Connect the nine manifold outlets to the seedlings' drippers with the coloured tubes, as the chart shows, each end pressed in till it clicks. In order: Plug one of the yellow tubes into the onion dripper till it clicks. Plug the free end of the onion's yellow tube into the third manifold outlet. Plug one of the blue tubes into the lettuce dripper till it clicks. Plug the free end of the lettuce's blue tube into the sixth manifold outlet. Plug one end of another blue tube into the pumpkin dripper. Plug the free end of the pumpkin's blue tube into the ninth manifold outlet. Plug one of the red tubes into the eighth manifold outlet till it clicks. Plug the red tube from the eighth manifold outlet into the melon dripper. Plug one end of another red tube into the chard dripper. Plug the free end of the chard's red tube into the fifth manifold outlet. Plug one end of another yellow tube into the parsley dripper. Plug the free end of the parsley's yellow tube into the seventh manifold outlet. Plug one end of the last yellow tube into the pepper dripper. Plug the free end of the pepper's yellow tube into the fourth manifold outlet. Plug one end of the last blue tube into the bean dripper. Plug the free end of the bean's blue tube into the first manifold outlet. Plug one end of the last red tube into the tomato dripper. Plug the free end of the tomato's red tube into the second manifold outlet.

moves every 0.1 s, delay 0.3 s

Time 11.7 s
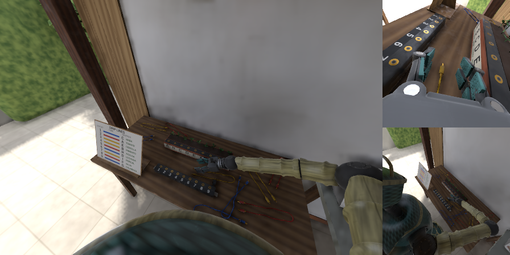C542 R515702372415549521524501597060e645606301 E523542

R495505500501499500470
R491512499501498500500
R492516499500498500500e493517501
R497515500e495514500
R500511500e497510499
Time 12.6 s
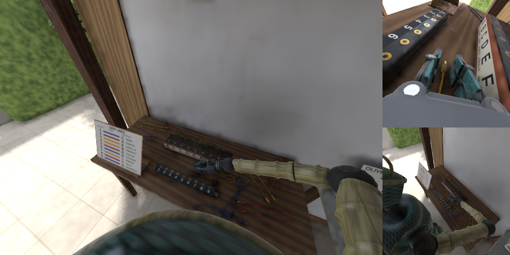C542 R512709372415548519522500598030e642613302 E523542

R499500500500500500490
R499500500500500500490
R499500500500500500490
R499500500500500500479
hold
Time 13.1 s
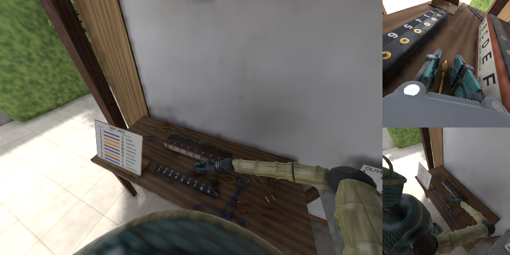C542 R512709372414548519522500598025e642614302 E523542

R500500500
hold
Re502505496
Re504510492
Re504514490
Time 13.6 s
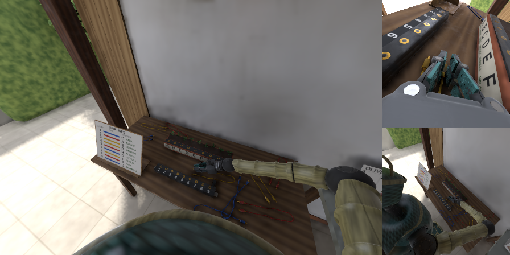C542 R512709372414548519522500598012e641614302 E523542

Re504516489
Re504517488
Re503518488
Re503518487
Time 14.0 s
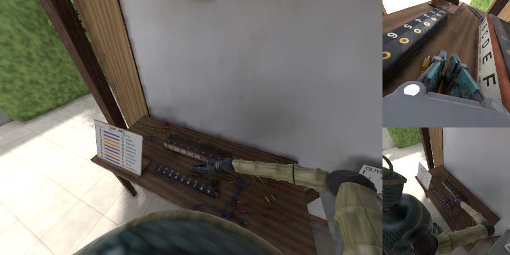C542 R512709372414548519522500598011e643618299 E523542

R500500500e502520486
Re502521485
R500500500e501522484
Re500523484
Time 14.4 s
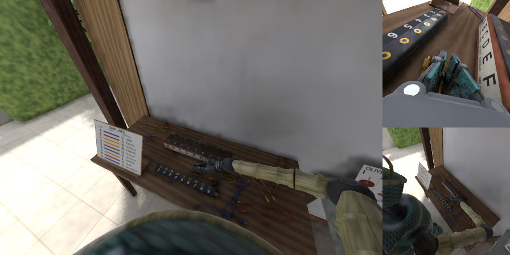C542 R512709372414548519521500598011e644625294 E523542

R500499500e500519486
R500496500e501508493
R497490502500500499500e501493504
R493483505500498497500e499480516
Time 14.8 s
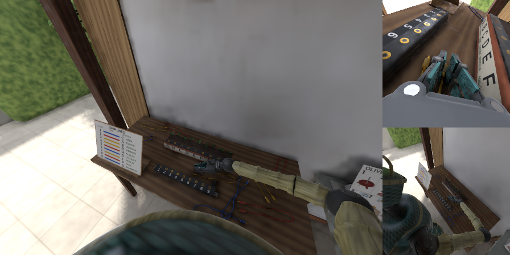C542 R512709372414548518521501598011e644634288 E523542

R487476508499495494500e494467529
R482469512498493492500e488454540
R475465517498492489500e478445549
R470463521499489486500e468441553
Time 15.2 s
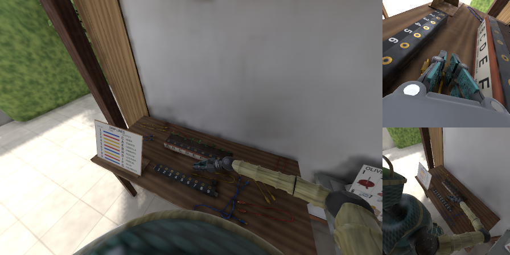C542 R511705373415549518521500598011e644632289 E523542

R467463522499488485500e459441553
R466463523499488485500e453443549
R466462523500488485500e451447542
R466462522501488484500e447451537
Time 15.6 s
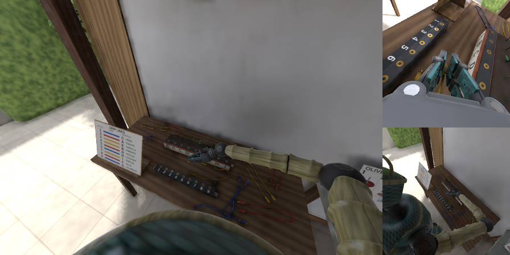C542 R501691380422562507508500600011e635611308 E523542

R466463521502488484500e443454533
R465463522502488485500e441457529
R465463522503488485500e439459523
R466462521504488485500e437461519
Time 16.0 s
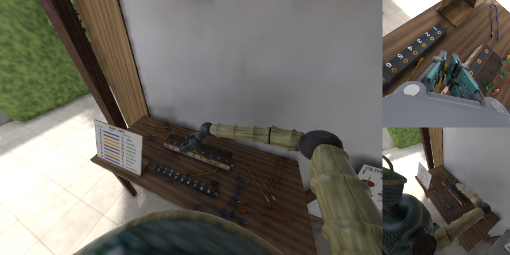C542 R487675390438578494490500599011e614589327 E523542

R468463521505487484500e437466514
R472465520507486483500e440474510
R484473516508486483500
R505484510509485483500
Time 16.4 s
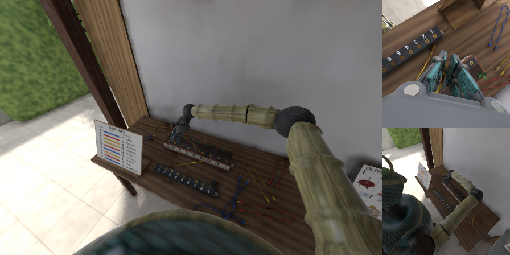C542 R472658399459590487472500596011e588571337 E523542

R526496503510485483500
R542507496510486485500e509475495
R550514493510487487500e523479493
R553517492510487487500e525479492
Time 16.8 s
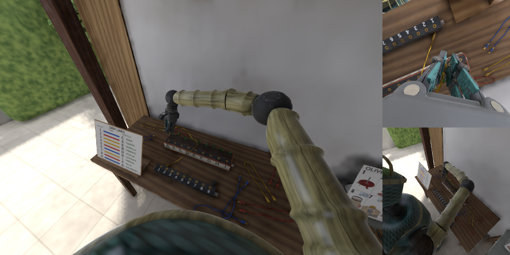C542 R466647406485599492452500587011e567559340 E523542

R552519491510487487500e522480492
R549523491511487488500e518481492
R542528492511487489500e511485494
R532533493511488490500e502494498
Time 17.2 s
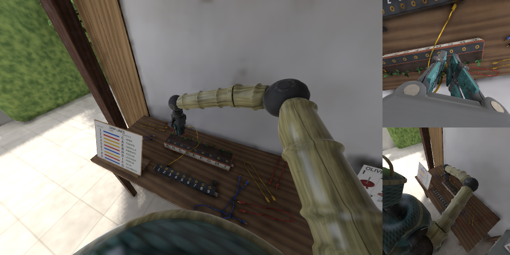C542 R486652404506600507435499576011e574549337 E523542

R520536495510490491500e493500501
R509535497509492493500e487506504
R502528498507493495500e488509505
R500519498505495497500e491508504
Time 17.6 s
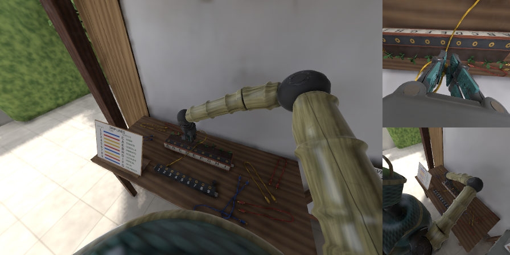C542 R505664401519595525421500561011e579543335 E523542

R500511499e494504502
R500504500501499500500
hold
hold
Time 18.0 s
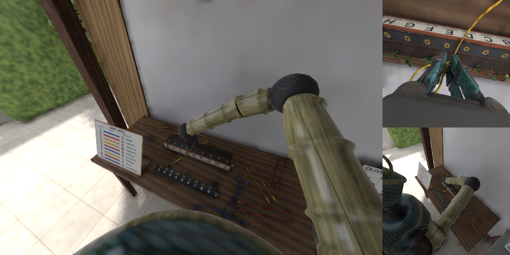C542 R508676400524590538415500553011e575546336 E523542

hold
R500508497501500499500
R499516494
R498521493502500499500
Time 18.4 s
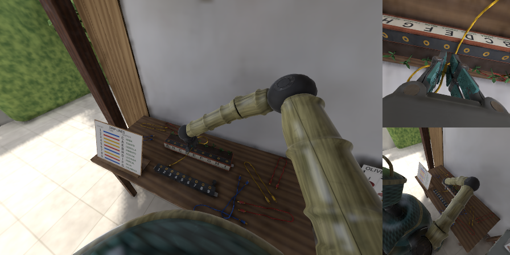C542 R507677400523589539415500552011e574546336 E523542

R499521495e495514504
R500518497e499513503
R500512499e499509502
R500507500e499505501
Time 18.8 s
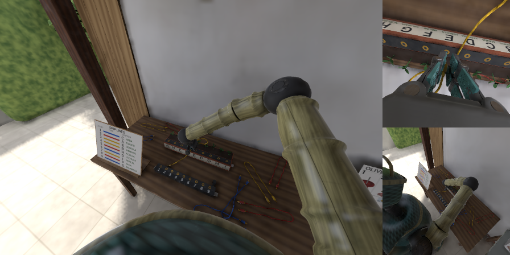C542 R507683398524588540415500552011e572549337 E523542

R499505500e499505501
hold
R500501499500500500500
hold
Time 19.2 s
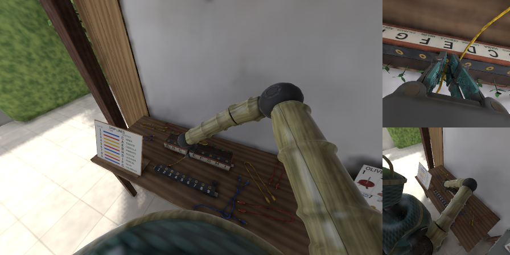C542 R507689398524588541415500552011e571553338 E523542

hold
R500502499
R500504499499500501500
R500505499496500502500
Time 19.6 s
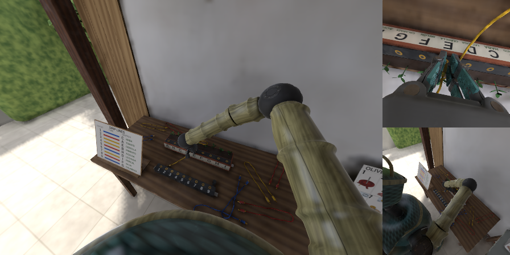C542 R507689398525588541415500552011e571554338 E523542

R500505500493500504500
R500503500490500506500
R500503500488500508500
R501506500490500507500
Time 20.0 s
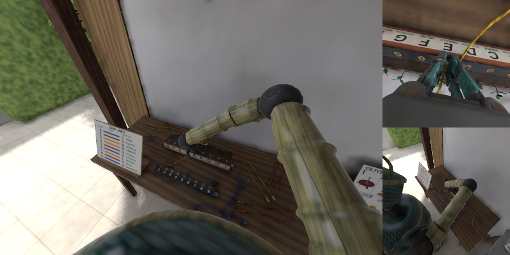C542 R507690398523589538415500552012e571555339 E523542

R500510500493500504500
R500512500
R500510500
R500510500
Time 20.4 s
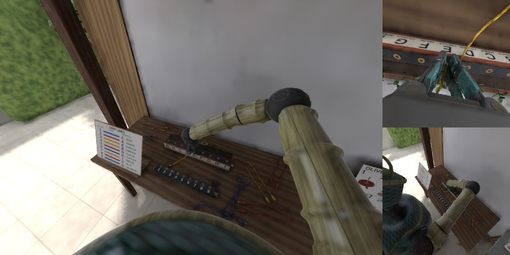C542 R507690398515595527415499552011e578557338 E523542

hold
hold
R500508500
hold
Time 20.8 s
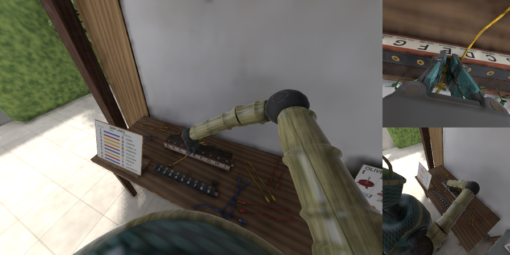C542 R507692398516595525415500552012e578559339 E523542

R500507500e506509500
R500503500
R500499500
R500498500
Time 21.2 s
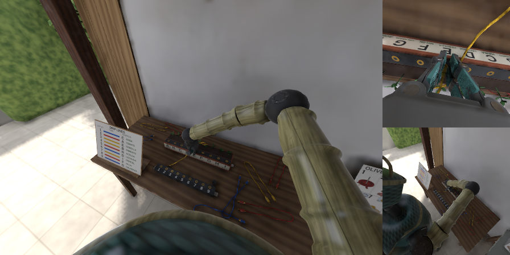C542 R507692398516595525415500552012e578559339 E523542

hold
hold
R500498500500500500512
hold
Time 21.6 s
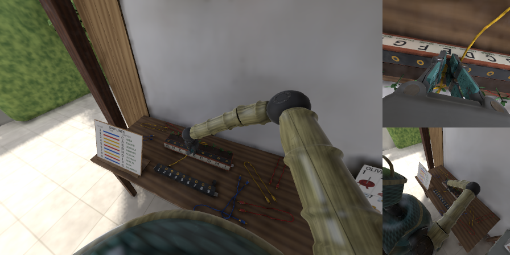C542 R507691397515596524415500552012e580559338 E523542

hold
hold
R500498499
R499495498
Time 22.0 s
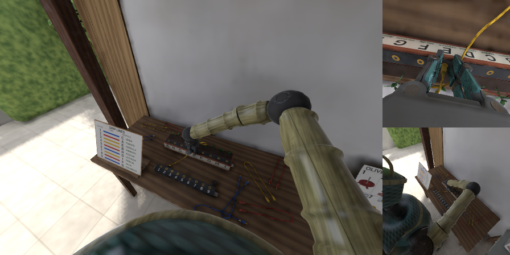C542 R507691398515596524415500552024e580559338 E523542

R498486496
R496476494
R495468494e505479495
R495465492e507478494
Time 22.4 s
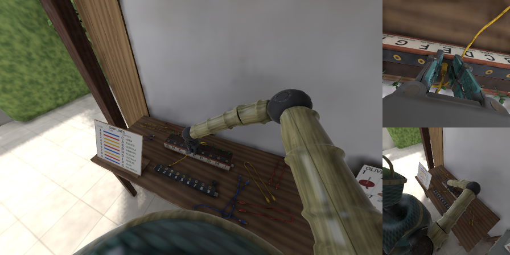C542 R507689397515596524415500552024e580558338 E523542

R495463492e506476493
R494461491499500501500
R492466492495501503512
R489477493488503507500e514502497
